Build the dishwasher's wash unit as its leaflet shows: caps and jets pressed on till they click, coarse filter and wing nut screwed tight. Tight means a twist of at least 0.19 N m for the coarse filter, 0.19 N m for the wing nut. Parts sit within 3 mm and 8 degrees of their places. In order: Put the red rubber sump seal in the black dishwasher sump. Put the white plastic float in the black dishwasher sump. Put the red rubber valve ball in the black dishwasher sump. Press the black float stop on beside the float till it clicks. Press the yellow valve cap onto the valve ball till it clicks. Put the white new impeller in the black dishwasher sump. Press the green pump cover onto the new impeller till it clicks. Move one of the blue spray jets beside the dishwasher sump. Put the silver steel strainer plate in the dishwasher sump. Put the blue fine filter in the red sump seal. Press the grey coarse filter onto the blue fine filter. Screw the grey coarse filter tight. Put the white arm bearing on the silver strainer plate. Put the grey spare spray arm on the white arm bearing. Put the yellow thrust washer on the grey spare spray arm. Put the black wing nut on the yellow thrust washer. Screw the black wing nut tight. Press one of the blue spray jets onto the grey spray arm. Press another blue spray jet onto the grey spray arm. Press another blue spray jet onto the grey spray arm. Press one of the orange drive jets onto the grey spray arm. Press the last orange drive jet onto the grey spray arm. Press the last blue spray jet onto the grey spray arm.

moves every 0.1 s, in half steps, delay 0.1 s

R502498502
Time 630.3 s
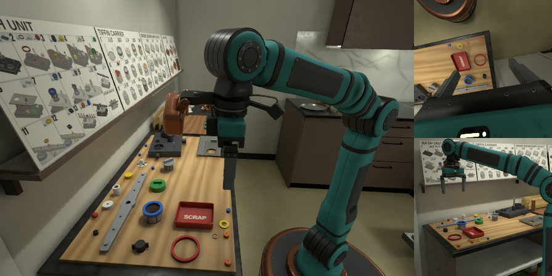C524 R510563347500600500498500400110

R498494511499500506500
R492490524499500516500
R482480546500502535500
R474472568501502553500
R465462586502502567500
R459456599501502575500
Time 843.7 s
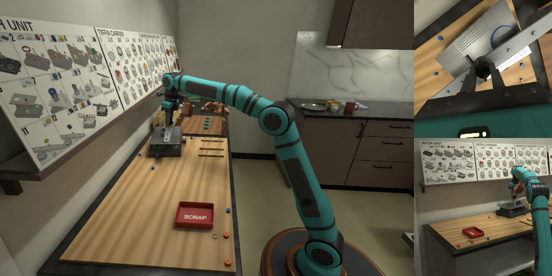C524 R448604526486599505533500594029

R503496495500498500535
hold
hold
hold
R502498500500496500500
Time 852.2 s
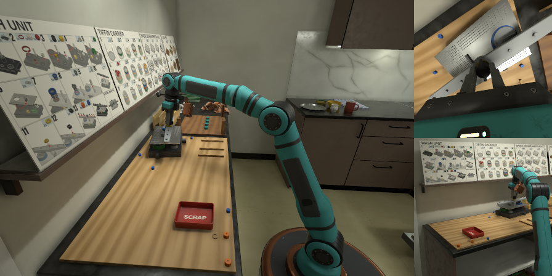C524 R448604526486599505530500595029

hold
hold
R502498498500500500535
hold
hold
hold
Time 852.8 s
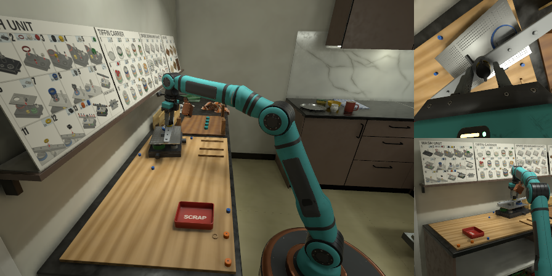C524 R448604526486599505533500595056

R504496497500496500500
R502496498500478500500
R502496498500454500500
R502496498500430500500
R501496496500412500500
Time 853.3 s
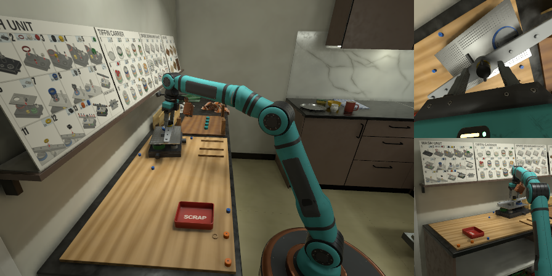C524 R448604525486599503523500597064

R501496494500402500500
R501496494500398500500
R503496493500398500500
R503496495500398500500
R503496495500398502500
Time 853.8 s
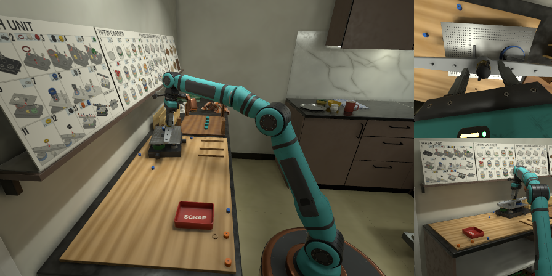C524 R448604525487599494458500591064

R504498497500398502500
R506496497500398500500
R506498497500398500500
R504498497500398500500
R506496497500398500500
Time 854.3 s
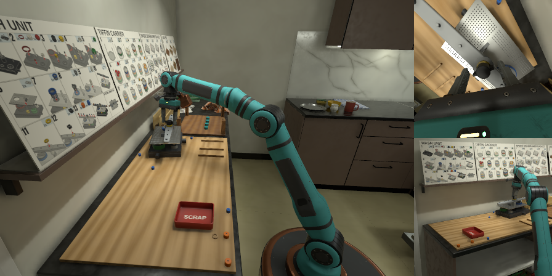C524 R448604525494599487408500540064

R506496499500398500500
R506498499500400500500
R504496499500410500500
R504496499500426500500
R504496499500446500500
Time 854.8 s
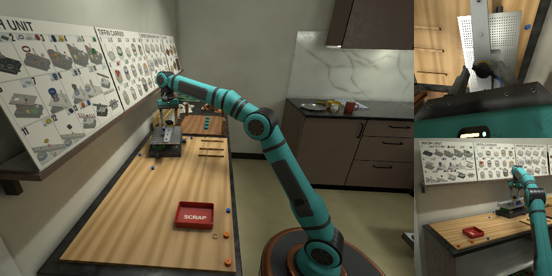C524 R449604525505599486404500471064

R504498499500464500460
R504496497500480500460
R502496498500490500460
R502496498500496500480
hold
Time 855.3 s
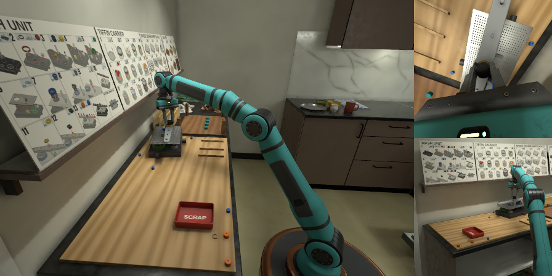C524 R449604525508599488416501446029

hold
R502498498500504500500
R502498498500524500500
R502498498500548500500
R502498498500572500500
R500498498500588500500
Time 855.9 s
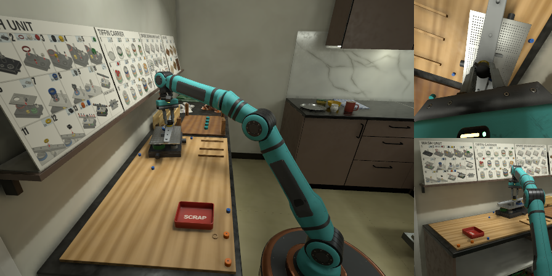C524 R449604525507599487411500455029

R500498498500598500500
R500498498500602500500
R500498500500604500500
R500498500500604500500
R500498500500604500500
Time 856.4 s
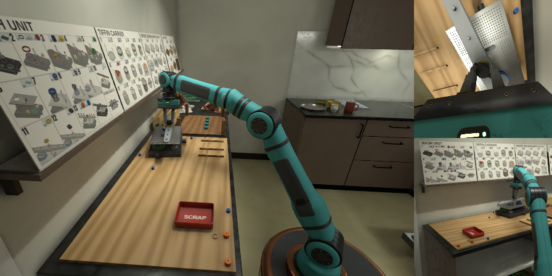C524 R449604525498599485401500513029

R500498500500604500500
R502498500500602500500
R502498500500602500500
R502498500500604500500
R502498500500604500500
